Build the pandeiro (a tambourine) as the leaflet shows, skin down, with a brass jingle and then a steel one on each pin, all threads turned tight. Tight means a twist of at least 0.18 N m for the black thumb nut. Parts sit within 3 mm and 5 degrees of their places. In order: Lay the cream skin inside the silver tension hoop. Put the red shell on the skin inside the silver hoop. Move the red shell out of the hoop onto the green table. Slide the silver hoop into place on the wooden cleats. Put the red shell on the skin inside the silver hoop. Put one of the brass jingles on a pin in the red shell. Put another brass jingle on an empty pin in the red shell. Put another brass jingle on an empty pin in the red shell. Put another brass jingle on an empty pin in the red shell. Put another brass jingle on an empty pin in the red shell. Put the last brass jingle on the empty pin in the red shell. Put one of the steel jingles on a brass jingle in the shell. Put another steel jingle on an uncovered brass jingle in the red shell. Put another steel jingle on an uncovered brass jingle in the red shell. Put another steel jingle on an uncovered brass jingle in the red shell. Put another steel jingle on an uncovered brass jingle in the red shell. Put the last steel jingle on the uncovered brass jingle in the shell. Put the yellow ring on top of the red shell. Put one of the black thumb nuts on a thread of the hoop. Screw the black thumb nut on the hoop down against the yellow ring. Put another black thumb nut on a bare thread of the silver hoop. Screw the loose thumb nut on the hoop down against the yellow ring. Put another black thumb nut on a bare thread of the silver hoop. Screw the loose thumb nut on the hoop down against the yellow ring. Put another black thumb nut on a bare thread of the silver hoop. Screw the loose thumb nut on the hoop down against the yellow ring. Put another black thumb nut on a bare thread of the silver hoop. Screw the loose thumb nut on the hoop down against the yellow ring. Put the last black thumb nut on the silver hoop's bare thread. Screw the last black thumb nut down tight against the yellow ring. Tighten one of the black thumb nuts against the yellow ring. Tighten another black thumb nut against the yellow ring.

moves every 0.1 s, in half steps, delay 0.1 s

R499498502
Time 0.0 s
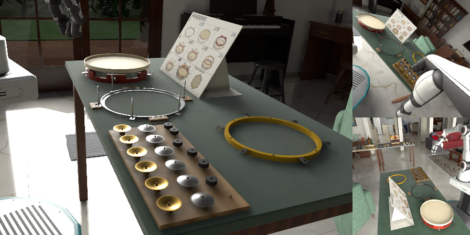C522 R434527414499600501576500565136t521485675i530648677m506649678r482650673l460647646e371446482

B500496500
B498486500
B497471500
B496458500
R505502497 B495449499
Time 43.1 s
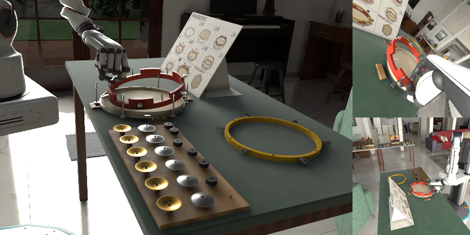C522 R451593550510596475585479452000t529552656i527580655m509564589r486561579l469560572e400458511

Rt500498500i499502500
Rt501497500i500503500
Rt499492499i499508500m500498506r500500504l501497503
Rt497493499i499507501m500497510r500498505l500498504
Rt497496499m499498512r500497510l501497508
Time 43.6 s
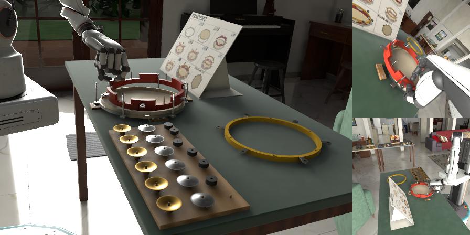C522 R451593550510596475585479452007t528546656i525586655m509563592r486560582l469558574e400458511

Rt497499499m499500509l500500505
R499500497504500499500m500501506r500500505l501499503
R499502497512502495500m500500503r500500503l501500502
R501502498519504493500m500500503r500500503l501500502
R500502500521504492500l500500502
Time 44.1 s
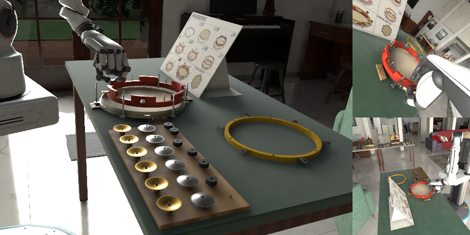C522 R451594550512597481584480450011t525543655i525590656m509561604r486558591l469556581e400457509

R498504499519504491500r500499502l500500503
R498504499519506491500
R500504500521506492500
R500504500519504491500l501499501
R501502498514502494500
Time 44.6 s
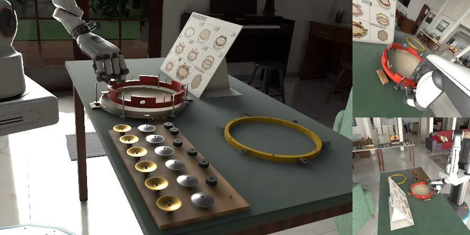C522 R451595551520598499580483443011t525543655i525590656m509561605r486557593l469556584e398455506

R499500497
hold
hold
hold
R503502499492500506500
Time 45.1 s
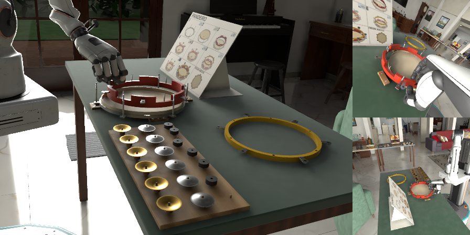C522 R451596552522598503580484442011t525543655i525590656m509561605r486557594l470555585e398454506

R504504499484498512500
R506504500481496515500
R504504501481496515500
R502502501489498509500
hold
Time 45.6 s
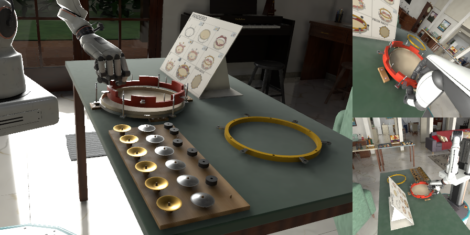C522 R451597552511599489583485446011t525543655i525590656m509561605r486557594l470555585e401457510

hold
Rt500503500i500498500
Rt500505500i501496500
hold
Rt500503500i500495500
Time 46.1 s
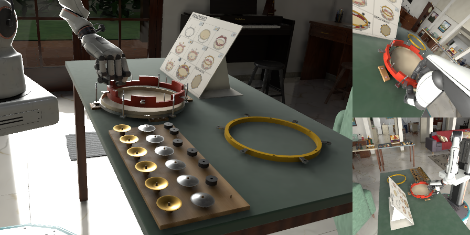C522 R451597551511599489583485446006t525547654i525587656m509561605r486557594l470555585e400457509

Rt500502500i500496500
Rt500502500i500495500
Rt500503500i501495500
Rt500503500i501495500
Rt500504500i501495500
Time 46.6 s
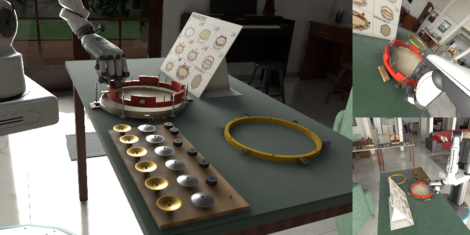C522 R451597551511599489583485446000t525550655i526581657m509561605r486557594l470555585e400457509

Rt500504500i499500500
Rt500502498i500497498l500500499
Rt501508495i501490494m500500496r500501497l500501497
Rt502514492i503484491r500500496l501500496
Rt502516492i503483491m500500495r500500496l501501496
Rt502517492m500500495r500500496l501501496
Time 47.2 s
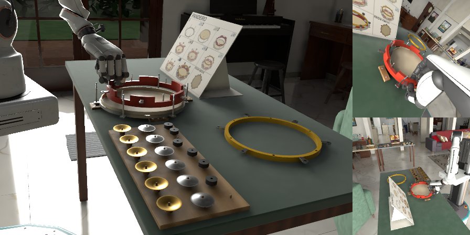C522 R451597551510599489583485446000t525552654i526578656m509562601r486557590l470556581e400457509

Ri503484491r500500496l501501496
Rm500500496r500501496
Rm500500496r500501496l500501497
hold
Rm500500496r500501496l500501497
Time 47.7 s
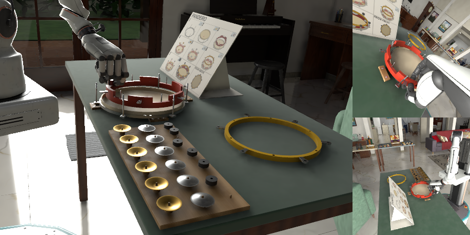C522 R451597551510599489583486446000t525553654i526578656m509562595r486558584l470558576e401457509

R501498498497500497500m500500496l500501497
R501496498494500494500
R501492498494500492500m500501497r499502498l500501498
R501486498496500492500
R501482498496500492500m500502499
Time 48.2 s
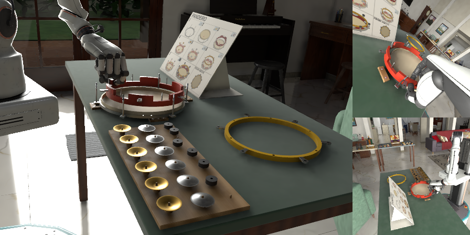C522 R451596551514598486582480447000t524552654i526579657m509563589r486559580l469559572e400457511

R499480497i503483490r500502499
R499476497
R501474498499500497500
R500476500
R500480500t504517491
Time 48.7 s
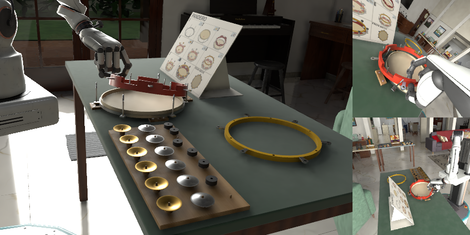C522 R451590551516597484582478447000t523553654i538577657m509564589r486561579l469559572e399456508

R501488498
Rt505517491i491484488
hold
hold
Rt508516492
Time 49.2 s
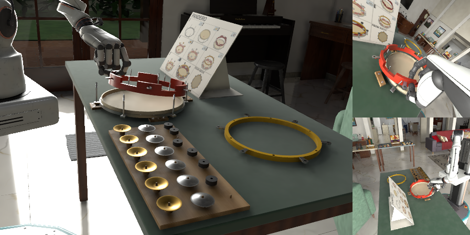C522 R451589552516597484582478447000t522553654i531579658m509564589r486561579l469559572e399455507

hold
R501496498502502494500
R501496498504504493500
R499496497506504494500
R497496495507502492500
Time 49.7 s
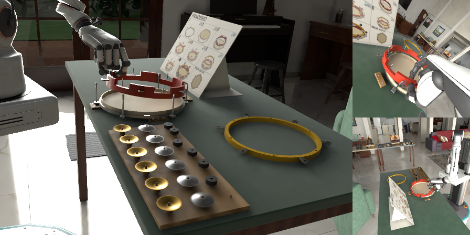C522 R451588552519597487580477445000t523553654i531579658m509564589r486561579l469559572e398455507

R497494495507502490500
R497494495507504490500t508517492
R497496495507504490500
R499496496507504492500
R499488496
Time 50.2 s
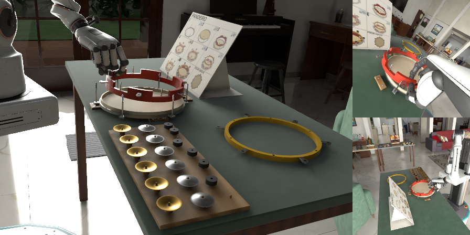C522 R451588552526596494577476442000t523553654i531580658m509564589r486561579l469559572e397454506

R499480497t509517492i499480487
R501476498
R501476498
R499474497
R499474497
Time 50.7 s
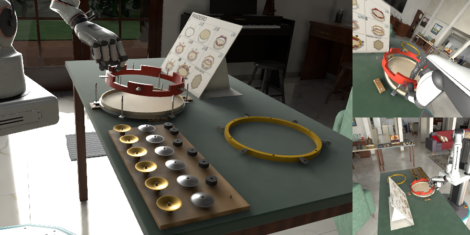C522 R451583552526596494577476442000t526553654i528580659m509564589r486561579l469559572e396452502

R499478497
R499486497
R499492497t506516493i502480486
hold
hold
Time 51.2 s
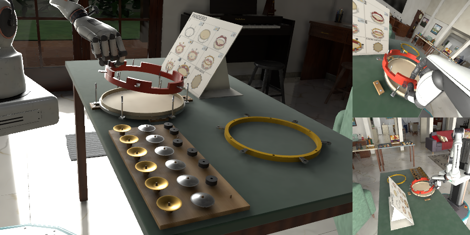C522 R451580552526596494577476441000t526552654i525580659m509564589r486561579l469559572e396451500

R501496496i504482487
hold
hold
Rt504516493i502479485
R500498500
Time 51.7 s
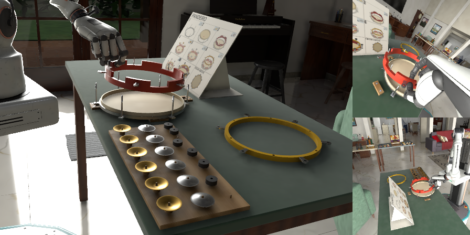C522 R451579552526596494577476441000t528553654i528580658m509564589r486561579l469559572e396451500

R503498503
R504498508i504482488
R504496508499500497500
R503496505500500494500
R502494501500500492500
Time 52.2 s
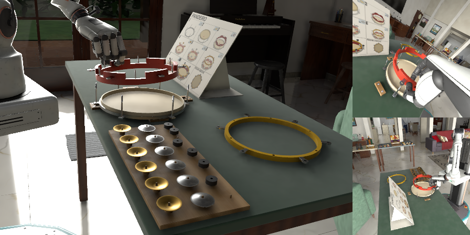C522 R452579554527596494576474441000t531552655i526579657m509564589r486561579l469559572e396452502

R500492500500498492500t499517493
R501488498501498490500
R499484497501500490500
R499480497500500492500
R501482498
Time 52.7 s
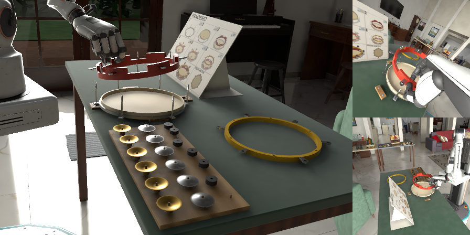C522 R452576554534594496575470441000t530552655i526579657m509564589r486561579l469559572e395452501

R501484496
R501488496
hold
R501496498
Rt499516492
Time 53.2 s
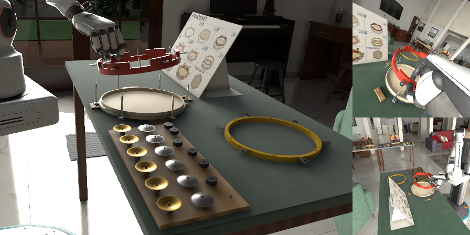C522 R453574554535594496575470441000t530552655i526579657m509564589r486561579l469559572e395451500

R501498498499500497500
hold
hold
hold
R496488507
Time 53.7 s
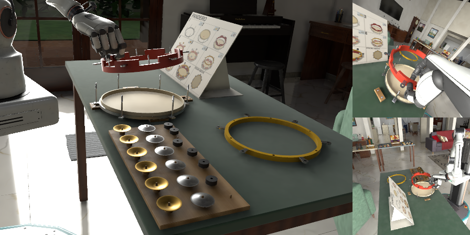C522 R453574554535594495575469441000t527553655i526579657m509564589r486561579l469559572e395451500

R490482520
R479486542
R469496559
R465498571
R464498575
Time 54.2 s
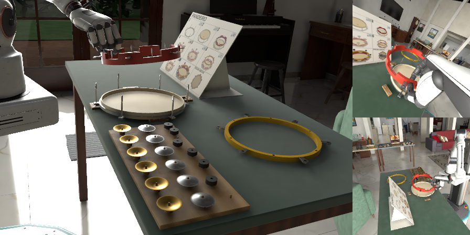C522 R446572568535593495574469441000t526553655i526579657m509564589r486561579l469559572e392455508

R465498573
R465498573502498501500
R465498573503494503500
R463496572503492505500
R465496573505490506500
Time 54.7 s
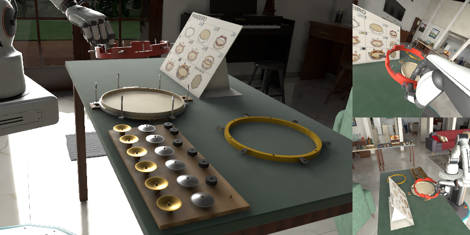C522 R436572589533594496577471443000t526553655i526579657m509564589r486561579l469559572e389464520

R465496571505488506500t502516493i504482487
R465496571505488506500
R465496571504488508500
R465496573506486508500
R465496573506486508500
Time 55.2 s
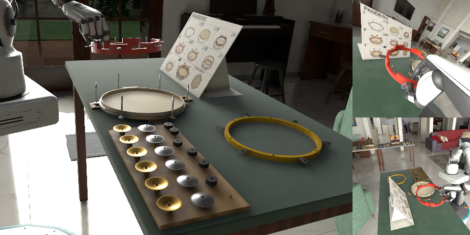C522 R426572609526596502584478450000t526553655i526579657m509564589r486561579l469559572e385471527

R465496573505488506500
R467498573505490506500
R468512570505490506500
R471528560503490505500
R481552542503492503500t501515493
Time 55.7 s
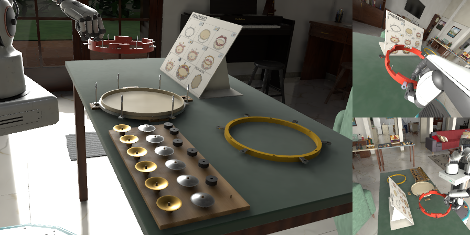C522 R416576629520598506589485458000t526553655i526579657m509564589r486561579l469559572e382484537

R491568522
R498572506
R500562500
R501550496
R501532496
